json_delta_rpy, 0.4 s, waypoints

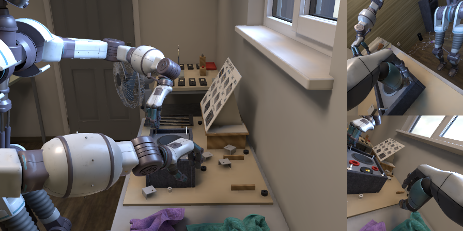R 680 -261 1036, 31 34 -89, 59 66 46, 40, tips 21 27 153, 33 88 155, 9 88 155. L 547 172 1019, 0 0 -100, 35 94 0, 4, tips 22 -45 153, 34 -70 155, 10 -71 155. Base. Camera 657 -1186 1588, -2 93 -37, 100 1 -3

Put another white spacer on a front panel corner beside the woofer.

{"right": {"position": {"x": 0.2, "y": 0.0, "z": 0.0}, "thumb": {"thumb_x": -0.1, "thumb_y": -0.6, "thumb_z": 0.0}, "middle": {"middle_x": 0.0, "middle_y": -0.1, "middle_z": 0.0}}, "left": {"position": {"x": -0.1, "y": 0.0, "z": -9.8}, "rotation": {"roll": 0.0, "pitch": -0.1, "yaw": 0.0}, "grip": 0.00, "thumb": {"thumb_x": 0.1, "thumb_y": -7.4, "thumb_z": -2.1}, "index": {"index_x": -1.0, "index_y": 4.0, "index_z": -1.3}, "middle": {"middle_x": -0.3, "middle_y": 4.3, "middle_z": -1.9}}}
